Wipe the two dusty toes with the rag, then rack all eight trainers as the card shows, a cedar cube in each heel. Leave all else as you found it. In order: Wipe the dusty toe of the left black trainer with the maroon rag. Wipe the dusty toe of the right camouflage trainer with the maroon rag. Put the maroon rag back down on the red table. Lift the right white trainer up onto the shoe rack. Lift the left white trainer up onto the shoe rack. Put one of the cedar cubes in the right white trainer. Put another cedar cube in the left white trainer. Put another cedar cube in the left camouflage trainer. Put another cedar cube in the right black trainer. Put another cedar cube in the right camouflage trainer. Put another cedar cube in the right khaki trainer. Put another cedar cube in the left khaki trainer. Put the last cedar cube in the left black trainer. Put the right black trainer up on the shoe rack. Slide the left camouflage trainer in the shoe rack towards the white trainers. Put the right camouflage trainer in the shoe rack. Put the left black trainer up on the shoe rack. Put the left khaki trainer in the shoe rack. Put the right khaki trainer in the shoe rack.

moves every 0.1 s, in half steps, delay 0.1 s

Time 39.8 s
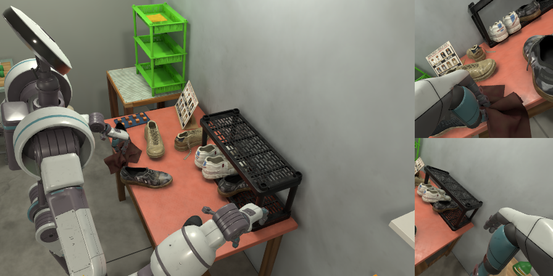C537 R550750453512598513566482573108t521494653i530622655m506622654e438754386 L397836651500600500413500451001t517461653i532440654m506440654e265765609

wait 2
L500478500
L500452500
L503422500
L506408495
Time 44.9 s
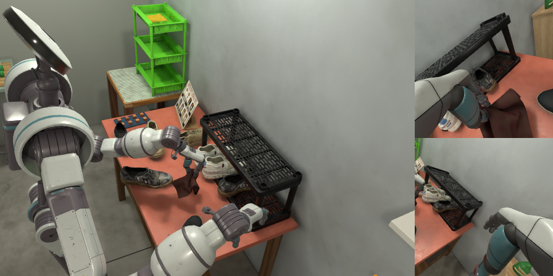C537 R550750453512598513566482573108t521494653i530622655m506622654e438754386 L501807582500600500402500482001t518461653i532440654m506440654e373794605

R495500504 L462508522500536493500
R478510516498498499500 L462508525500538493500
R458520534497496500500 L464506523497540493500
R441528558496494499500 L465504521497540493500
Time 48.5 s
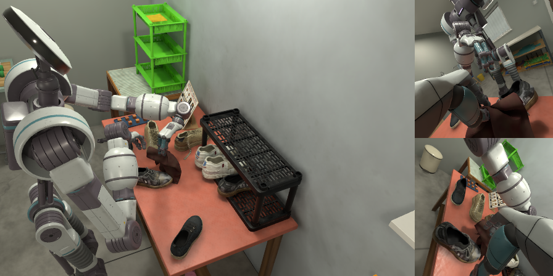C537 R431789592530595496513500599108t521494653i530622655m506622654e435796475 L458806619484592466540538583001t520461653i532439655m506440654e373755658

R457586560500496500500
R478594544
R497594528
R511578513
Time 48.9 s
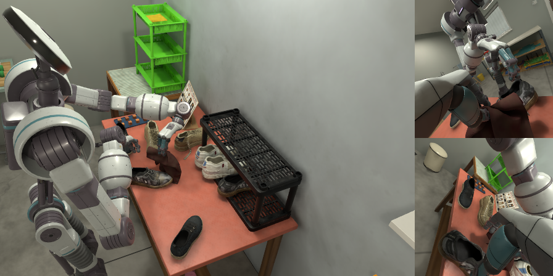C537 R422808605531595496510501599108t521494653i530622655m506622654e428799480 L458806619484592466540538584001t520461653i532439655m506440654e373755658

R513558502
R510530500
R506512499
hold
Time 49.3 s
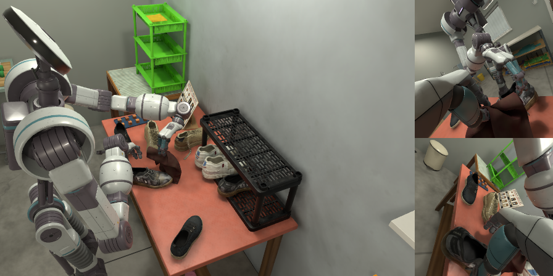C537 R423818607531595497510500599108t521494653i530622655m506622654e427799476 L458806619484593466540538584001t520461653i532439655m506440654e373755658

hold
L500500500500502500500
R501504498 Lt504473491i496518492m500508496
R507526500e507498490 Lt504471490i496519491
R514552501e509498484 Lm501508495
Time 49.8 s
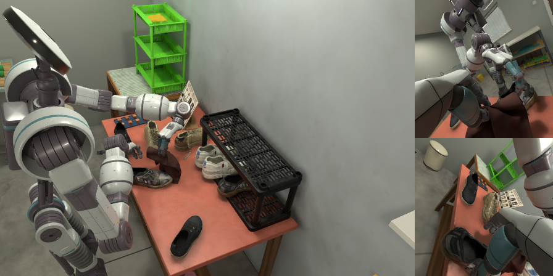C537 R424818607531595497510500599108t521494653i530622655m506622654e427799476 L458806619483593466540538583001t520461653i532439655m506441654e373755658

R520564500 Lt504471490i493518492
R520562500t500503500i500498500m500498500
R517550500t500506500i500495500m500495500
R511536498i500495500 L500500500
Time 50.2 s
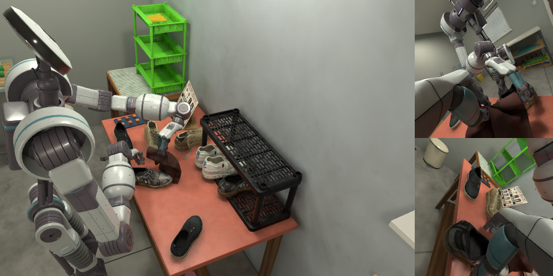C537 R427830607531595497510500599107t521494653i530622655m506622654e428799473 L458807619483593466540538583000t521460653i533439655m507440654e373755658

R506520499t500505500i500495500m500495500
Rt500506500i500495500m500495500 L500504497
R500500500t500506500i500495500m500495500 L500520493e500494503
Rt500505500i500495500m500495500 L499540487e504492505
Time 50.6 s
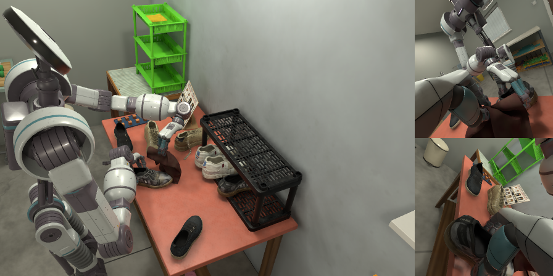C537 R429834606531595497510500599093t522501653i530615655m506615654e428799471 L458807619483593466540538583000t521460653i533439654m507440654e373755658

Rt500505500i500495500m500495500 L497558480e504502498
Rt500505500i500495500m500495500 L498570476
Rt500505500i500495500m500495500 L499568474
Rt500505500i500495500m500495500 L498558479
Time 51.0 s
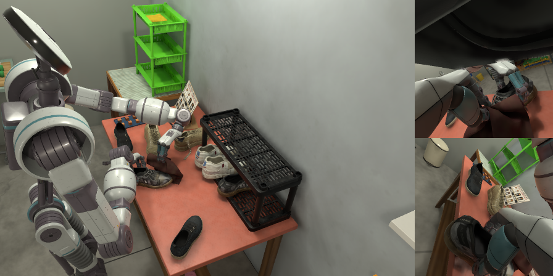C537 R429834606531595497510500599082t522508653i530609655m506611655e428799471 L458817615483592466540538583000t521460653i533439654m507440654e375756657

Rt499500500i500495500m500495500 L497542483
R500500500i500501500 L498530489
Ri500501500m500495500 L499516494
Rt500501500m500495500
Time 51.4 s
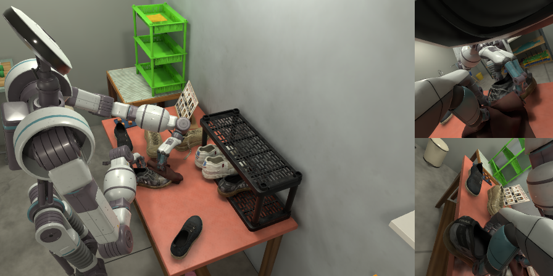C537 R429834606531595497510500600080t521507653i530605655m506608655e428799471 L457827611483592466540538583000t521460653i533439654m507440654e375760653

Rm500495500
hold
Rm500495499
Rm500495499
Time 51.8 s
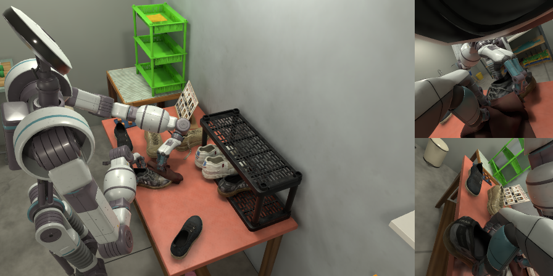C537 R429834606531595497510500600081t521506653i530607655m506607655e428799471 L457828611483592466540538583000t521460653i533439654m507440654e375760653

hold
Rt500509500i500496500m500498499
Rt501520500i500489500m500494499
Rt501531498i500482499m500490499
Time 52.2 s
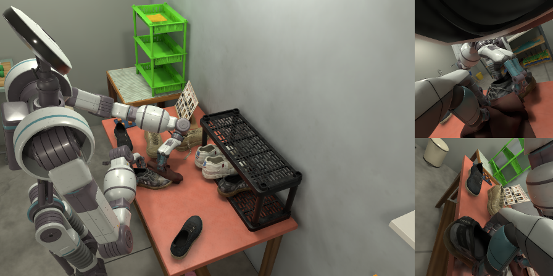C537 R429834606531595497510500600080t521506653i530606655m506606655e428799471 L457828611483593466540538583000t521460653i533439654m507440654e375760653

Rt501532497i500481498m500488498
Rt501531497
Rm500488498
Rt501531496i500481498m500488498
Rm500488498
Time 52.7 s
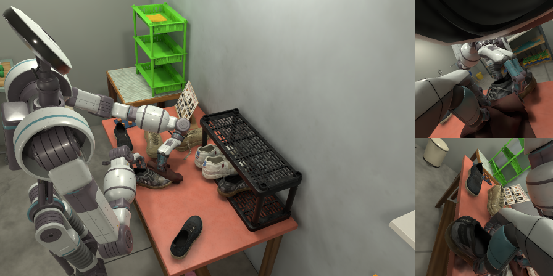C537 R429835606531595497510500599071t522512653i530603654m506604654e428799471 L457828611483593466540538583000t521460653i533439654m507440654e375760653

Rt501530496i500481498m500487498
hold
Rt501530496i499480498m501487498 L501508498
L502518497
L486516495
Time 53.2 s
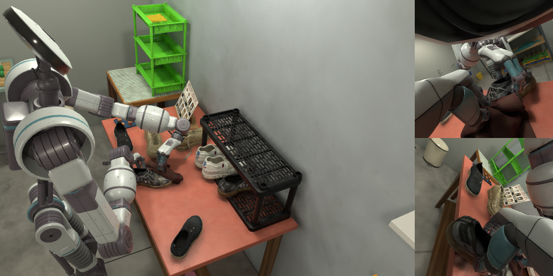C537 R429835606531595497510500599066t522514653i530600655m505602654e428799471 L457828611483593466540538583000t521460653i533439654m507440654e376760653

Rt501530495i500481497m500488498 L462502495
L470498493
L511508488
Rt501530495i499481497m500488498 L552512483
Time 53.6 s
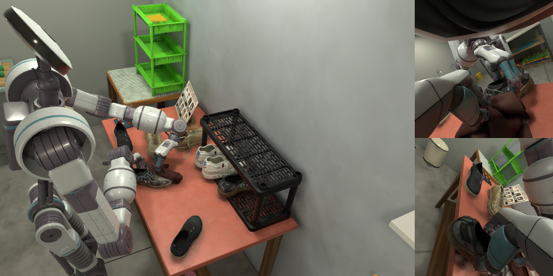C537 R429835606531595497510500599062t522516653i530598655m506599654e428799471 L453829610484593466540538583000t520460653i533439654m507440654e371761654

L566510481
L535502483
Rt501530495i500481497m501489498 L484494491
L445492497
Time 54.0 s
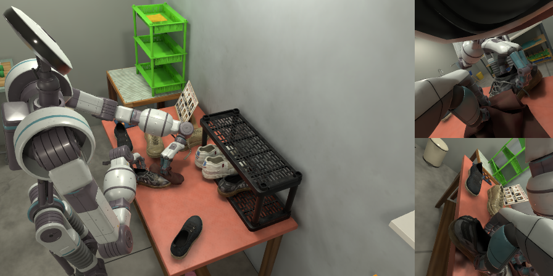C537 R429834606531595497510500599057t523519653i529596654m505597654e427799471 L462831607483592466540538583000t520460653i533439654m507440654e381762649

L432494498
Rt500530494i500481497m500489498 L463504493
L514514488
L553518482
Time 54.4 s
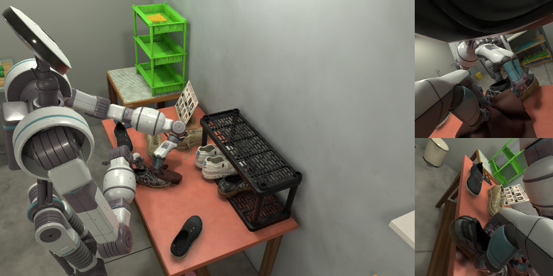C537 R428835606531595496510500599054t524520653i530594655m506595654e427799471 L452829607484593466540537584000t520460653i533439654m507440654e370763653

Ri499481496m501489497 L567514479
L535504483
Rt500530493i500481496 L485494489
L446490496
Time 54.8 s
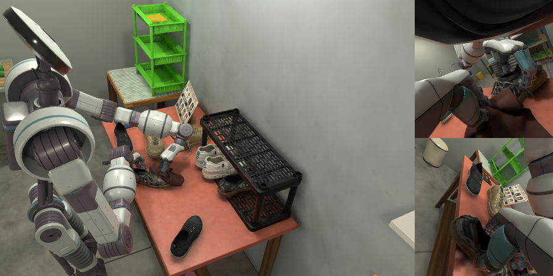C537 R428834606531595497511500599051t524521653i530593654m506593654e427799471 L462831604483592466540538583000t520460653i533439654m507440654e380764648

L432494498
L462504495
Ri499480496m500489498 L513516489
L550520482
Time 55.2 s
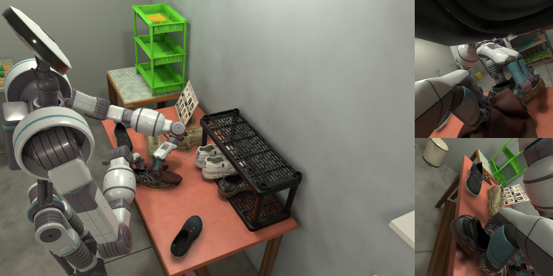C537 R428835606531595497511500599049t524523653i530593654m506592654e427799471 L452828603484593467541537584000t520460653i533439654m507440654e370764652

L562514479
L533504482
Rt500529494i500481496m500490497 L485494489
L448492497
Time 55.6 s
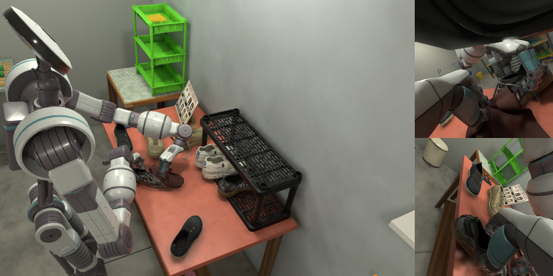C537 R428834606530595497510500599047t524524653i529592654m506591655e427799471 L461830600483593466540538583000t520460653i533439654m507440654e379765647

L434496499
L465506494
Rt500529493i500480496m501489497 L513516489
L549520484
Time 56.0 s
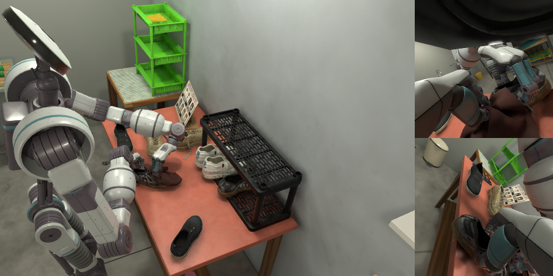C537 R428835606531595497510500599046t524525653i529592654m505590655e428799471 L452828600485593467541537584000t520460653i533439654m507440654e370765651

L564518480
L536508484
L490496490
L454492496
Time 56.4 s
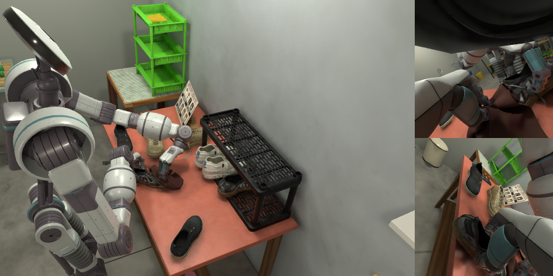C537 R429834606531595497511500599045t524525653i529591655m506589654e427799471 L462829597483593466540538583000t520460653i533439654m507440654e379766646

L444494496
L470506493
L514520491
L545524486
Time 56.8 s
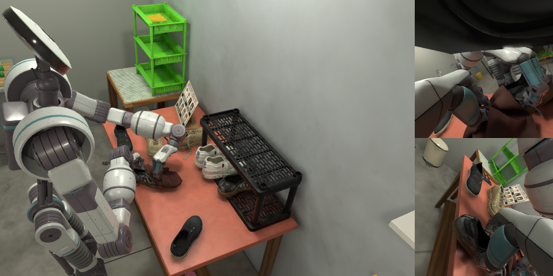C537 R428834606531595497511500599044t525525653i529591655m506589654e428799471 L453827596484593466541537584000t520460653i533439654m507440654e371766649

L553520484
L528508488
L489496495
L458492500
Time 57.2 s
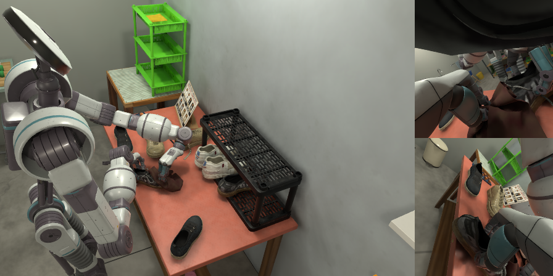C537 R429834606530595497510500599044t524525653i529590655m506589654e427799471 L462829593483593466540538583000t520460653i533439654m507440654e379767645

L447494499
L471506496
L510520493
L541526488
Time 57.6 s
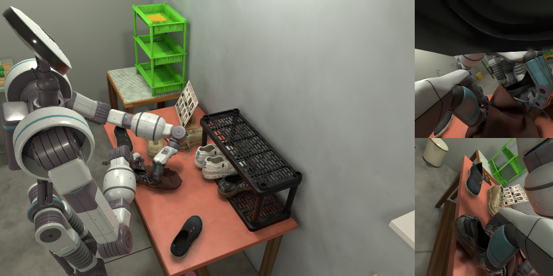C537 R428834606531595497510500599044t525525653i530590655m506589654e428799471 L454827593484593466541537583000t520460653i533439654m507440654e371768648

L552526486
L540522492
hold
hold
